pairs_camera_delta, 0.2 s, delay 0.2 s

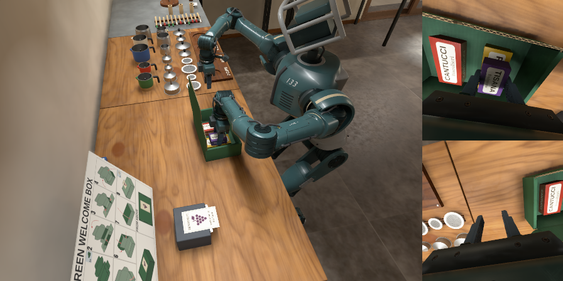R -16 -276 1318, 2 68 73, 24 71 -66, 40. L 28 -12 1181, -11 70 70, 24 71 -67, 49. Base. Camera 1685, -2 -68 -73

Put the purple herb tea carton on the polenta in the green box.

R: position x=+0 y=+0 z=+0 | L: position x=+0 y=+1 z=+1 rotation rx=+0.1 ry=+0.0 rz=+0.0 grip=+14
